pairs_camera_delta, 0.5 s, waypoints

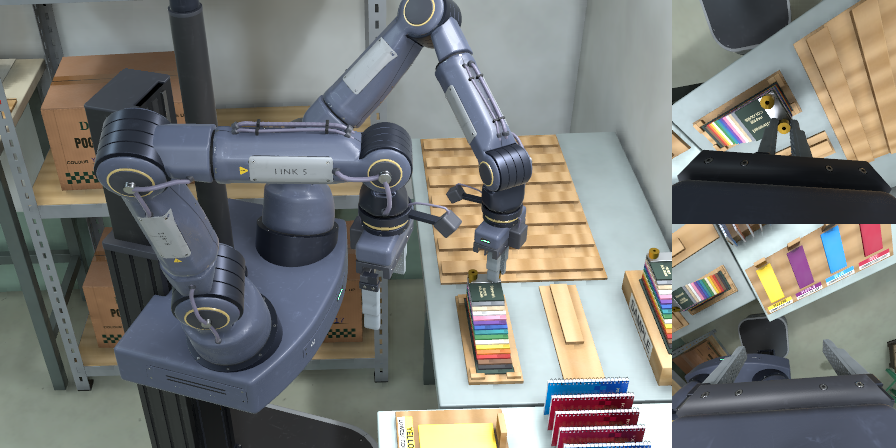R 69 94 1286, 4 79 61, -34 58 -74, 110. L 290 85 1675, 4 80 60, 57 -51 64, 17. Base. Camera 1170, -4 -79 -61

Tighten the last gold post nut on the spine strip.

R: position x=+0 y=+0 z=+0 | L: position x=+0 y=+0 z=+0 rotation rx=+0.0 ry=-1.9 rz=-1.4 grip=+15 | base forward=+0 left=+0 turn_left=+0.0
